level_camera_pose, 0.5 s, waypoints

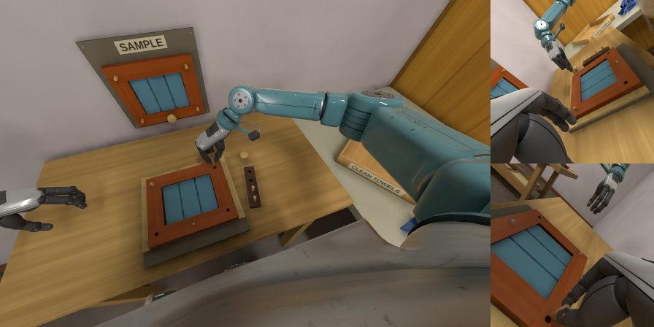R -108 463 337, -6 100 -3, -94 -7 -33, 0, tips 15 35 124, 16 54 126, 6 44 63. L -433 413 139, 11 99 9, -76 14 -64, 66, tips 15 -6 125, 21 -87 125, 4 -87 125. Base. Camera 1402, 0 82 57, 100 0 0
R473616334494600497406493467000t500500500i500500500m500500500 L392603285511599509424514436066t500500500i500500500m500500500 B500500500

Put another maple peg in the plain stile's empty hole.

R473618334492600497406491467000t502515495i503484494 Li500499500m499500500 B500501500
